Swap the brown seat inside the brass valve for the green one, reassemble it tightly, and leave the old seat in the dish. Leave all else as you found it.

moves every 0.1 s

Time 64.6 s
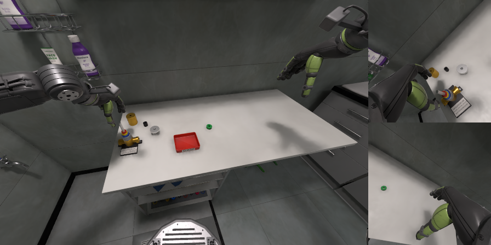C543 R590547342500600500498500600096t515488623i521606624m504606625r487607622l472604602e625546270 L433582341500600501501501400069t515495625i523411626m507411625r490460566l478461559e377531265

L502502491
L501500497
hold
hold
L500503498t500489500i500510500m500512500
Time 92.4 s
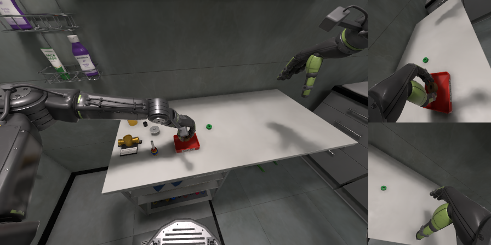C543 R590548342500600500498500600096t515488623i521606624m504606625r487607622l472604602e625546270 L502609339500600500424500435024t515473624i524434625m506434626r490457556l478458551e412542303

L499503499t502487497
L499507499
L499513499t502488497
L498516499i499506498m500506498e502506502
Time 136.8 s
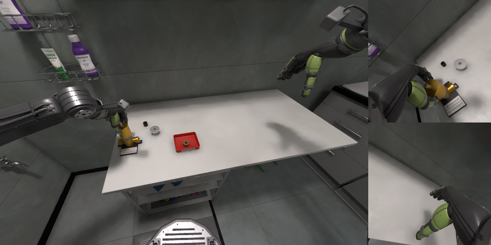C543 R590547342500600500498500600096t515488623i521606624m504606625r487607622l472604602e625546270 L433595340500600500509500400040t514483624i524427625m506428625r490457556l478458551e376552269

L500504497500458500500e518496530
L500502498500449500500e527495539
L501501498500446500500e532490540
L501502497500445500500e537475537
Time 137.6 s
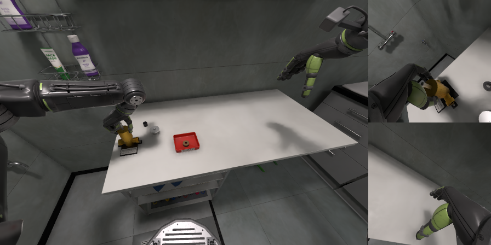C543 R590548342500600500498500600096t515488623i521606624m504606625r487607622l472604602e625546269 L434599339500600500600500501040t515483624i524427625m506429625r490457556l478458551e403535295

L500501499501473500500
L499502499500493500500
L498501499500517500500t503477495
L498500499500537499500
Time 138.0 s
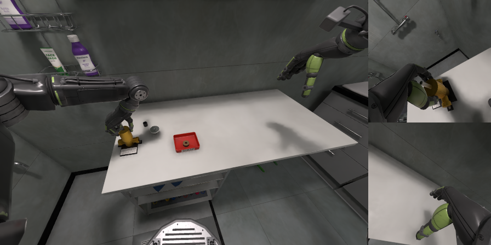C543 R590548342500600500498500600096t515488623i521606624m504606625r487607622l472604602e625546269 L434600339500600500597500523040t516483624i524427625m506429625r490457556l478458551e405533296

L498499499500549500500e477493482
L498499499500554500500
L499500500499557500500e467498471
L499500500499557500500
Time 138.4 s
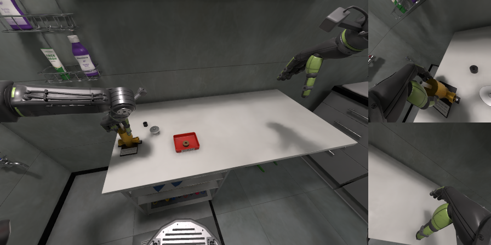C543 R590548342500600500498500600096t515488623i521606624m504606625r487607622l472604602e625546269 L433600340500600500585500448040t517483624i524427625m506429625r490457556l478458551e393532286

L500499500500557500500t499477495m500511496
L500500500500556500500e464514459
L501500500500552500500
L501500499500549500500
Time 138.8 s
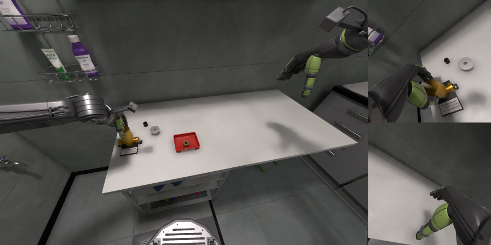C543 R590548342500600500498500600096t515488623i521606624m504606625r487607622l472604602e625546270 L433600340499600499520499402040t516483624i524427625m506428625r490457556l478458551e379537270

L501500499500545499500e484509474
L501500499500540499500
L501500499500537499500
L501500500500536499500
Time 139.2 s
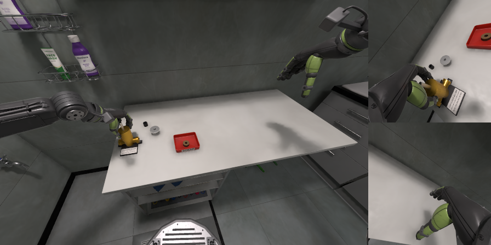C543 R590548342500600500498500600096t515488623i521606624m504606625r487607622l472604602e625546270 L434600341499600499465499406040t515483624i524427625m506428625r490457556l478458551e374540263

L501500500500536500500e499515504
L501500500501536500500e500522508
L501500499500538500500
L501500499500541500500
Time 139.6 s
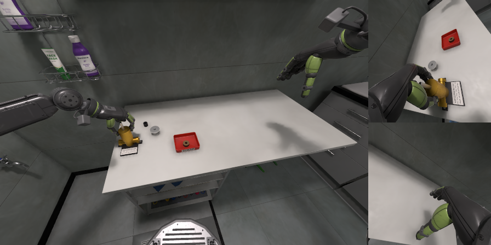C543 R590548342500600500498500600096t515488623i521606624m504606625r487607622l472604602e625546270 L434601341500600500421500438040t515483624i524427625m506428625r490457556l478458551e374547266

L502500499500544500500
L502500499500549500500
L502500498499554500500e528503541
L502500498499556501500
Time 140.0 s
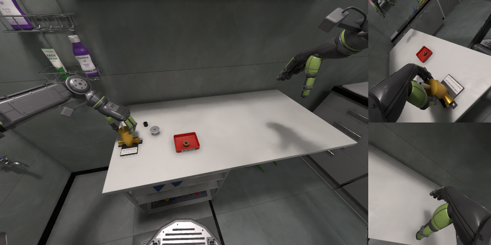C543 R590548342501600500498500600096t515488623i521606624m504606625r487607622l472604602e625546270 L435600341500600500401500514040t515483624i524428625m506429625r490457556l478458551e383550280

L502500498500556501500
L502500497500556500500e537499535
L501500497500556501500
L501500497500554501500e534492525
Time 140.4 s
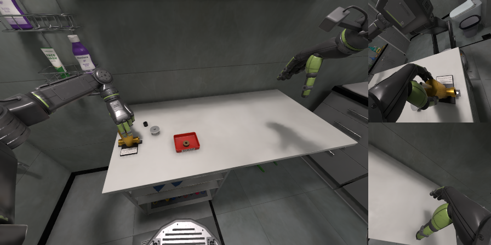C543 R590548342501600500498500600096t515488623i521606624m504606625r487607622l472604602e625546269 L435600340501600501445500583040t516484624i524428625m506429625r490457556l478458551e397550294

L501500497499551501500e531481518
L500499497499539502500
L500499498500526502500e513490506
L500500498500514501500
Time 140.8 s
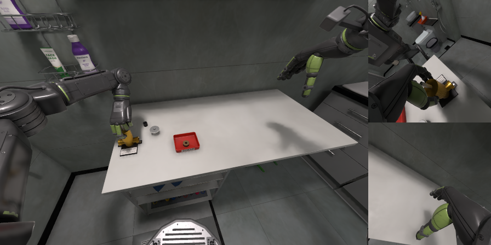C543 R590548342500600500498500600096t515488623i521606624m504606625r487607622l472604602e625546269 L435600339501600500496500600040t517484624i524428625m506430625r490457556l478458551e406544299

hold
hold
L500499499500498501500t498481497i498509499m500507498
L500499500500496501500t499493499i499503499m500503499
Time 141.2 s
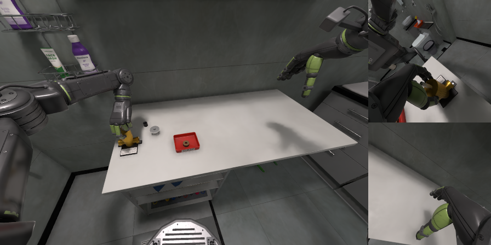C543 R590548342500600500498500600096t515488623i521606624m504606625r487607622l472604602e625546269 L435600339501600500503500600040t517484624i524428625m507430625r490457556l478458551e407543300

L499499500500496501500t500501500i500499500m500499500
L499499500501495501500t501503500i500497500m500498500
L499499500501490501500t500505500i500496500m500496500
L499499500500483501500t499513500i500485500m500483500r500500503l500500502
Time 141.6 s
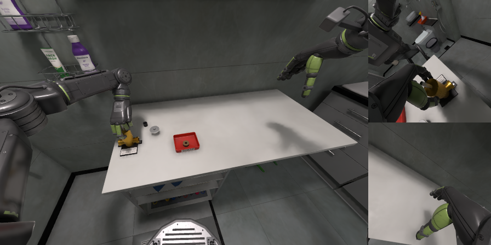C543 R590548342500600500498500600096t515488623i521606624m504606625r487607622l472604602e625546269 L435600339500600500494500600047t517487624i524424625m507426625r490457556l478458551e406544299

L498499500500470500500t498509500i500487500r500501504l500501503e488503493
L498499500501457500500t499505500i500491500m500489500r500504505l501502506
L498499499501450500500t499500500m500498500r500502505l501501504e471500480
L498500499501447500500r500500504
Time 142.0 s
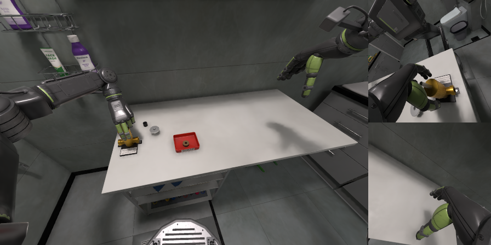C543 R590548342500600500498500600096t515488623i521606624m504606625r487607622l472604602e625546269 L435600340500600500439500579069t516496625i524412625m507411625r490460562l478460556e397545294

L498499499501446500500r500499503l500500502e464500468
L499499499501446499500r500500502
L499499500501445499500t500499500r500500502e467496460
L499498500501446500500l500500501
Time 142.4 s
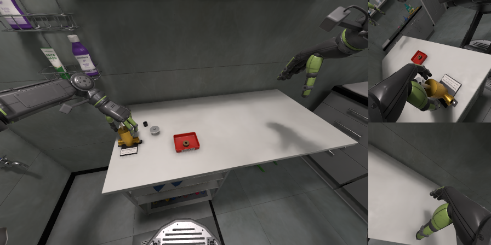C543 R590548342500600500498500600096t515488623i521606624m504606625r487607622l472604602e625546269 L434600340500600500400500509068t515495625i524412625m507412625r490459565l478460558e382544279

L499498499501450500500r500500501
L500499498501455500500l501501501e485490471
L500499499501458500500
L500498499501462500500
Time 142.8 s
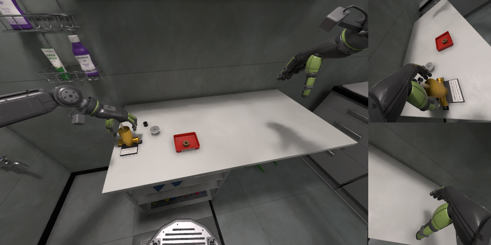C543 R590548342500600500498500600096t515488623i521606624m504606625r487607622l472604602e625546270 L434600340499600500418499442068t515495625i524412625m507412625r490460566l479461559e375540266

L500499498501466499500
L500499498501466499500e497497492
L500499498500465500500e498504498
L500498499500465500500e500511505
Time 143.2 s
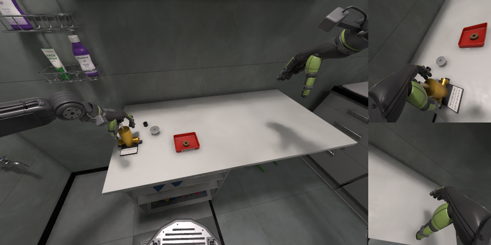C543 R590548342500600500498500600096t515488623i521606624m504606625r487607622l472604602e625546270 L434601340500600500458500409068t515495625i524412625m507412625r490460566l479461559e374540262

L499499500500464500500
L499499500501459500500
L500498500501455500500
L501498499501452500500
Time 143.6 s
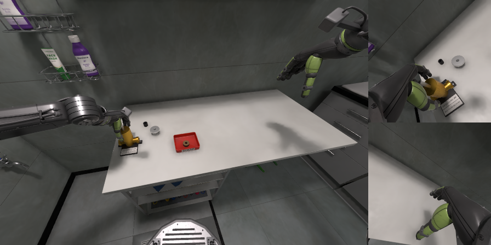C543 R590548342500600500498500600096t515488623i521606624m504606625r487607622l472604602e625546270 L434601340500600500517500402068t515495625i524412625m507412625r490460566l479461559e377540270

L500499499500448500500
L500500499500446500500
L500499499500445500500e538491539
L500499499500445500500
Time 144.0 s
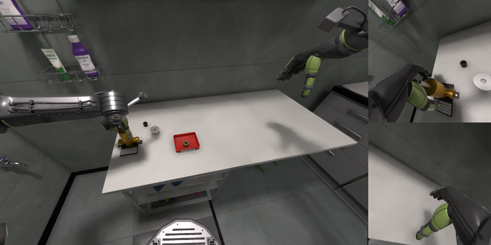C543 R590548342500600500498500600096t515488623i521606624m504606625r487607622l472604602e625546270 L434600340501600501583500444068t515495625i524412625m507412625r490460566l479461559e391536286

L500499498499445501500e540487529
L500500498499447500500e539482523
L500498499500451500500e533484516
L500499499500462500500
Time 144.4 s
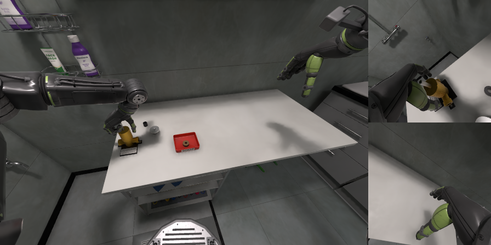C543 R590548342500600500498500600096t515488623i521606624m504606625r487607622l472604602e625546269 L434600339500600500599500511068t515495625i524412625m507412625r490460566l479461559e406530296

L499499499500475500500e512500507
L498499499500487500500
L499499499
hold
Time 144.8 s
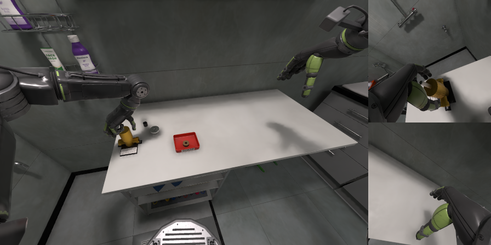C543 R590548342500600500498500600096t515488623i521606624m504606625r487607622l472604602e625546269 L434600339500600500590500543068t515495625i524412625m507412625r490460566l479461559e409530298

L500499499500500500500
Lt500497500i500504500m500504500
L499500499500502500500t500489500i500512500m500512500
L499500499500505499500i500512500m500512500
